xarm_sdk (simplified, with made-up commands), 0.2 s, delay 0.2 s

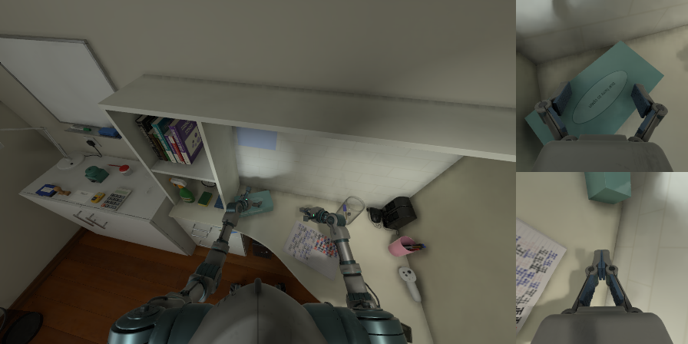R 534 -259 129, 59 48 -65, 71 6 70, 0. L 633 24 91, 65 -44 -61, -55 -84 2, 96. Base. Head 0 50. Camera 68 -3 1028, 64 0 -77, 0 -100 0
right.set_servo_cartesian([534.2, -259.5, 128.9, 132.9, -17.6, 113.0])
right.set_gripper_position(0)
left.set_servo_cartesian([632.6, 23.7, 91.5, 178.5, -52.1, -32.1])
left.set_gripper_position(850)
base.move(0.0, 0.0, 0.0)
head.move(-0.1, 50.0)

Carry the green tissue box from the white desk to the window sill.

right.set_servo_cartesian([533.8, -259.2, 129.2, 132.9, -17.6, 113.1])
left.set_servo_cartesian([633.3, 23.2, 80.7, 178.6, -52.2, -32.1])
base.move(0.1, -0.2, 0.0)
head.move(0.0, 49.9)
